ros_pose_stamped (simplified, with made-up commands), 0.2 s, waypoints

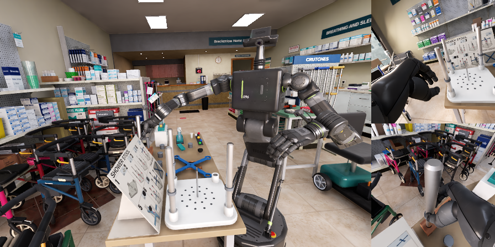R 571 -479 222, 51 -14 -85, -26 -97 0, 18, tips 15 27 124, 24 61 125, 6 60 125, -9 41 58, -21 39 53. L 467 225 270, 26 -50 -82, -83 32 -46, 11, tips 15 -34 125, 21 -60 125, 4 -60 125, -12 -61 122, -28 -63 110. Base. Camera 1100 361 552, -72 -64 -26, -66 75 -4
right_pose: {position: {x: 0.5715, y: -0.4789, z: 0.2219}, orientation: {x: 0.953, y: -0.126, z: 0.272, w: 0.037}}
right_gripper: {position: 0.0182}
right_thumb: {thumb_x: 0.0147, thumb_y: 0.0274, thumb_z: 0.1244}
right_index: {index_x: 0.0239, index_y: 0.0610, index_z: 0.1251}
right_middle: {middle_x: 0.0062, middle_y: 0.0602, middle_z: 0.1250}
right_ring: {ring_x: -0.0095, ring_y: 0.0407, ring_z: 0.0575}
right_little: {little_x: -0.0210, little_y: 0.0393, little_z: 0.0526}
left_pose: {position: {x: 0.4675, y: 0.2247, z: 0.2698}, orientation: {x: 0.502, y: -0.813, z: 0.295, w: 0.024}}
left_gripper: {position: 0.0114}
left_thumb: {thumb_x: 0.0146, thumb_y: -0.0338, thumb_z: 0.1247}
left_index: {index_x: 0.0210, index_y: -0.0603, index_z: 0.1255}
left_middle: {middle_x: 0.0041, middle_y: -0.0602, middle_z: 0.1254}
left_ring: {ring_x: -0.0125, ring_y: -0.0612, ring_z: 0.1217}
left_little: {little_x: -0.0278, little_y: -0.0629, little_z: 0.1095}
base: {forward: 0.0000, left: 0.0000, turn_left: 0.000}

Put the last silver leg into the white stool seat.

right_pose: {position: {x: 0.5582, y: -0.4599, z: 0.2570}, orientation: {x: 0.957, y: -0.094, z: 0.272, w: 0.029}}
right_gripper: {position: 0.0032}
right_thumb: {thumb_x: 0.0158, thumb_y: 0.0394, thumb_z: 0.1219}
right_index: {index_x: 0.0231, index_y: 0.0566, index_z: 0.1240}
right_middle: {middle_x: 0.0057, middle_y: 0.0549, middle_z: 0.1225}
right_ring: {ring_x: -0.0104, ring_y: 0.0415, ring_z: 0.0568}
right_little: {little_x: -0.0208, little_y: 0.0398, little_z: 0.0521}
left_pose: {position: {x: 0.4674, y: 0.2247, z: 0.2698}, orientation: {x: 0.502, y: -0.813, z: 0.296, w: 0.024}}
left_gripper: {position: 0.0117}
left_thumb: {thumb_x: 0.0146, thumb_y: -0.0330, thumb_z: 0.1249}
left_index: {index_x: 0.0210, index_y: -0.0601, index_z: 0.1257}
left_middle: {middle_x: 0.0041, middle_y: -0.0604, middle_z: 0.1255}
left_ring: {ring_x: -0.0125, ring_y: -0.0619, ring_z: 0.1217}
left_little: {little_x: -0.0277, little_y: -0.0628, little_z: 0.1096}
base: {forward: -0.0001, left: 0.0000, turn_left: 0.000}
